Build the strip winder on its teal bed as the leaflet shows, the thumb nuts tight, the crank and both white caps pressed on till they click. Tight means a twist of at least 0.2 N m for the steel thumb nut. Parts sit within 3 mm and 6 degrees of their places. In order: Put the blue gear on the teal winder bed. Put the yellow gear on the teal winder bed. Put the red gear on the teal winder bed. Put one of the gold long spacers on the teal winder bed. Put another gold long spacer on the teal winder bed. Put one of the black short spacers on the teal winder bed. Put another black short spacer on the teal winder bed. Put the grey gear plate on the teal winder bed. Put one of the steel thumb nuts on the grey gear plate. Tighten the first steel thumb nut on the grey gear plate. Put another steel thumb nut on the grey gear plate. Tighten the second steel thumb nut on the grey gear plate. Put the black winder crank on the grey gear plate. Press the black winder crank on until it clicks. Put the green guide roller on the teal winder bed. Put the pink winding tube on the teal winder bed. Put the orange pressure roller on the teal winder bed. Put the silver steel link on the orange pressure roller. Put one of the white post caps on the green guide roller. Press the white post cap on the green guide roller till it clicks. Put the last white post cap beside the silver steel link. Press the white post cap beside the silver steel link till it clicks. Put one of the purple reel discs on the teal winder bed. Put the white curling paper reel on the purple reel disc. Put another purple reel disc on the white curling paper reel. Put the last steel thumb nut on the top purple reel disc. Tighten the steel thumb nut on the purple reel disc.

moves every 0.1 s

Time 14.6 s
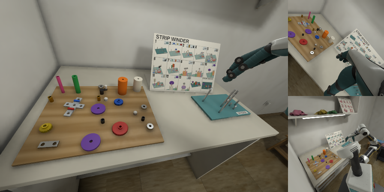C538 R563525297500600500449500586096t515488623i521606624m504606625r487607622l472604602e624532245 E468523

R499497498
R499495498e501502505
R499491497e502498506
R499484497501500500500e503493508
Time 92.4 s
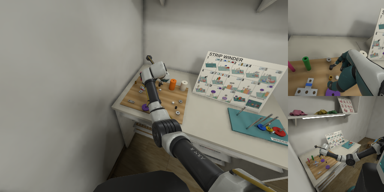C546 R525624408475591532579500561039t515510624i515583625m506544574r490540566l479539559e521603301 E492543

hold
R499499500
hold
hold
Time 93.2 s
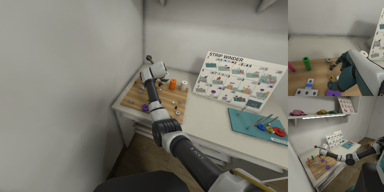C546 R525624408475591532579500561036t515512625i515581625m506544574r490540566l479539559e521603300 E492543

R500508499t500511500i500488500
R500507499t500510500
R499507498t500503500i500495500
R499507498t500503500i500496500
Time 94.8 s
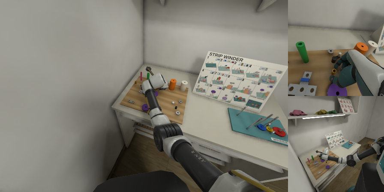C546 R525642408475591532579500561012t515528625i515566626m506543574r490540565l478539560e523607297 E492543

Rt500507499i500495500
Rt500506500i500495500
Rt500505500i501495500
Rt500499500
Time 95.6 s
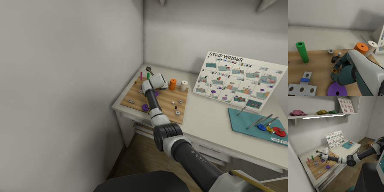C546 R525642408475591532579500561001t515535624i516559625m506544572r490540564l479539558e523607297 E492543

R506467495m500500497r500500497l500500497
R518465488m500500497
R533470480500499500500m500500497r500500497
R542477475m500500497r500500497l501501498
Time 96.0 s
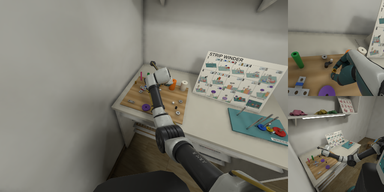C546 R533629404475591532579500562001t515535624i516559625m507544569r490540561l479539555e526610296 E492543

R545479473500499500500
R546481473500499500500t502509497m500500497r500501498l500501498
R546481473
R545480473500499499500
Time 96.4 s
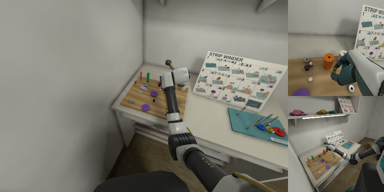C546 R552622393474591532578500563001t515536624i516559625m507544565r491541558l479540553e540617291 E492543

R545480472t501508498m500501498r499501499l500501499
R546480472500499500500
R545481473
R546481473499499500500r500501499
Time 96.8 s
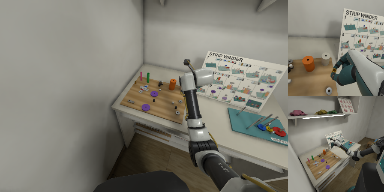C546 R571615382474591532577499563002t515536624i516559625m507545564r490542557l478541552e561619285 E492543

R545481473499499500500
R544481474500499500500
R541482475500499500500
R527487483
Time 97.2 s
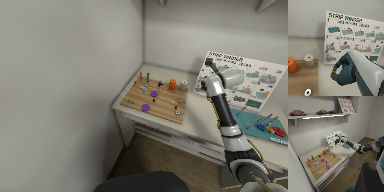C546 R589608372474591531576500564002t515536624i516559625m507545564r490542557l478541552e591610274 E492543

R510492492
hold
hold
hold
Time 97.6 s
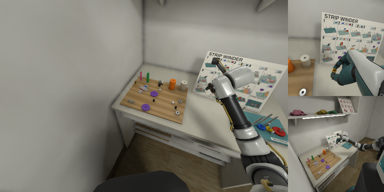C546 R592606370474591531576500565002t515536624i516559625m507545564r490542557l478541552e597607271 E492543

hold
B500500498
B499497488
B498494472
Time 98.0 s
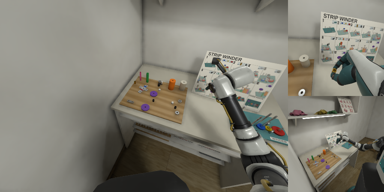C546 R592606370474591531576500565002t515536624i516559625m507545564r490542557l478541552e597607271 E492543

B497491454
B497488441
B496486434
B495486432
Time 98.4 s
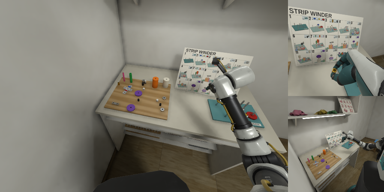C546 R592606370474591531576500565002t515536624i516559625m507545564r490542557l478541552e598606270 E492543

B495487437
B497490446
B498493461
B499496478
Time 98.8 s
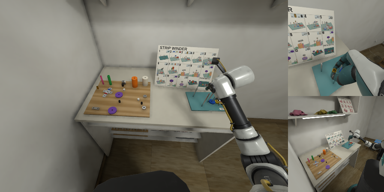C546 R592606370473591531576500565002t515536624i516559625m507545564r490542557l478541552e596607271 E492543

hold
hold
hold
hold
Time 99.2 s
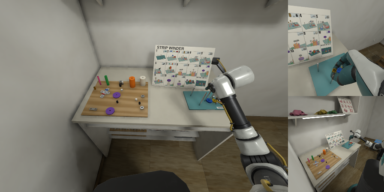C546 R592606370474591531576500565002t515536624i516559625m507545564r490542557l478541552e597607271 E492543

hold
R502500496
R503502494
R502501495
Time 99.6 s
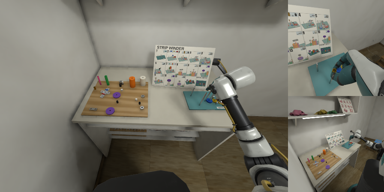C546 R593607369474591531576500565002t515536624i516559625m507545564r490542557l478541552e599606269 E492543

hold
hold
hold
Rt502508497
R499499499
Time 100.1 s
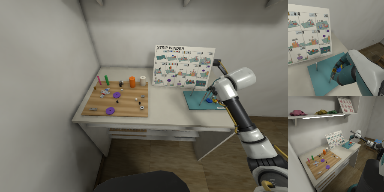C546 R593607368474591531576500565002t515536624i516559625m507545564r490542557l478541552e600605268 E492543

R499503498501501500500
R498508498
R498510499
R499508500
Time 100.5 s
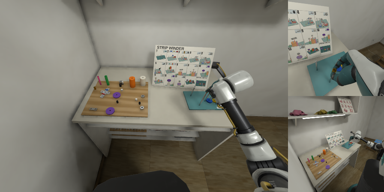C546 R593611368474591532577499564002t516536624i516559625m507545564r490542557l478541552e599607267 E492543

R499504499
hold
hold
R499500500
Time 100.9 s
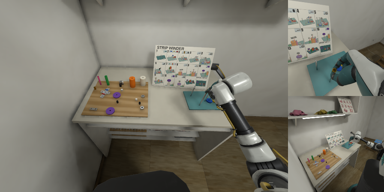C546 R593612368474591532577499564002t516536624i516559625m507545564r490542557l478541552e600607266 E492543

hold
R499501500
R499502499
R499502499
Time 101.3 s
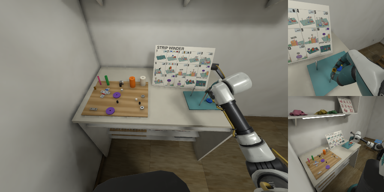C546 R593612369474591532577499564002t516536624i516559625m507545564r490542557l478541552e599607266 E492543

hold
hold
hold
hold
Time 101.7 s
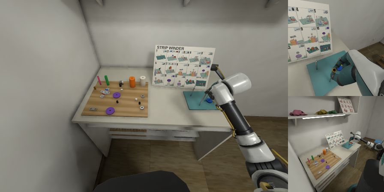C546 R593613368474591532577499564002t516536624i516560625m507545564r490542557l478541552e599607266 E492543

hold
hold
R498497499
Rt500507499i501492498
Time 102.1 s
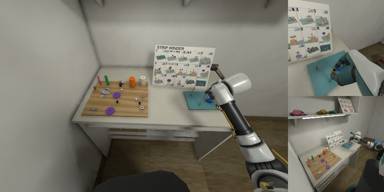C546 R593613368474591532577499564002t516536624i516560625m507545564r490542557l478541552e599608266 E492543

hold
hold
hold
R499511499
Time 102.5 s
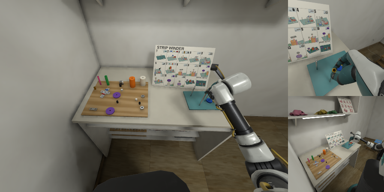C546 R593612368474591532577499564002t515536625i515560626m507545563r490542557l478541552e599608266 E492543

R499524499
R499530499
R498530499
R498529499
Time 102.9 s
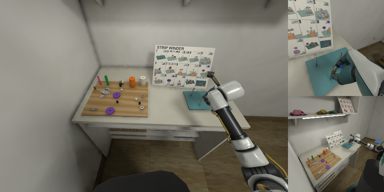C546 R593624368474591532577500564001t515537624i515560626m507545563r490542557l478541552e596612262 E492543

R498530499
R498530499
R499528499
R498520499
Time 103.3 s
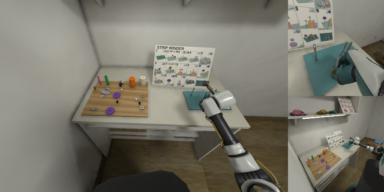C546 R593635368474591532577500564001t515537624i515561626m507545563r490542557l478541552e591617259 E492543

R498513499
hold
R499501499
hold
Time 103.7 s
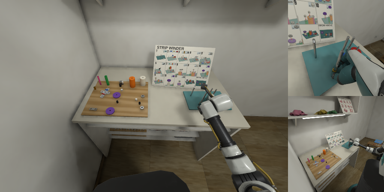C546 R593641368474591532577499564001t515537624i515561626m507545563r490542557l478541552e589619258 E492543

hold
Rt501504499i501493498
Rt500501499i500497499
Rt500499500i500501500
Rt500497500i500503500
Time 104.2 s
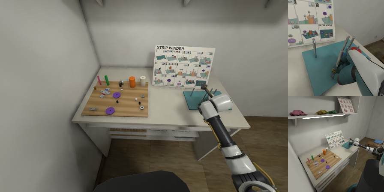C546 R593641368474591532577500564002t515536624i515562626m507545563r490542557l478541552e589619258 E492543

Rt500495500i499505500
Rt500491500i499507499m500500502r500499502l500500502
Ri500504499m500497505r500498506l500499503
Ri500501499m500499507r500500505
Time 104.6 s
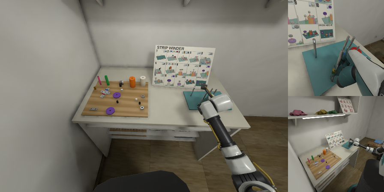C546 R593641368474591532577500564013t515529624i515568625m507544566r490541559l478541553e589619258 E492543

R499495500i500499500m500500503r500499503l501497504
R499482500m500500502r500500502l501498503
R499468499i500499500m499500502r500500502l501499503
R500461499r500500502
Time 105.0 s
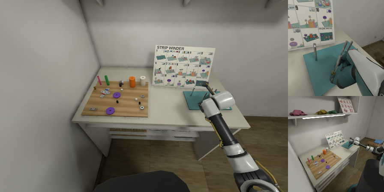C546 R593634368474591532577499564014t515527624i515568625m507543570r490541563l479539557e592617259 E492543

R499460499i500499500m500500502r500500502l500500502
R499460500m500500502r500500502
R498459500m500500502r500500502
R492459503500500501500m500500502
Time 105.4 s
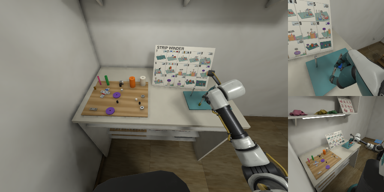C546 R593618368474591532577499564013t515527624i515567625m506543572r490541566l479539559e597610264 E492543

R484462507501499501500m500501502
R471475514502498502500
R461489520502498502500
R453499524503498502500
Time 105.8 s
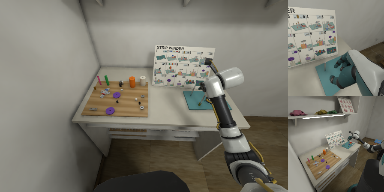C546 R582608374471589534576500565014t515527624i515567625m506544574r490541566l479539559e583614277 E492543

R452504524503498502500
R452506523503498503500
R453506523504498503500
R453507523504498503500
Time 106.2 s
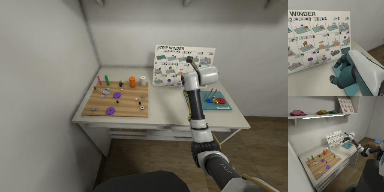C546 R563610384466587537574500568014t515527624i515567625m506544574r490541566l479539559e558619286 E492543

R453507523503497503500
R452506524503497503500
R452506524504498503500
R453506523504498503500
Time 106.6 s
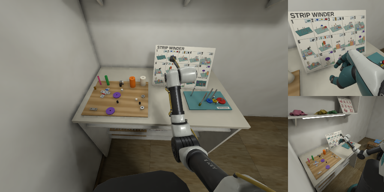C546 R543614395461584539571500570014t515527624i515567625m506544574r490541566l479539559e539617290 E492543

R453506523504498503500
R453506523503498503500
R453507523503498503500
R453506523503498503500
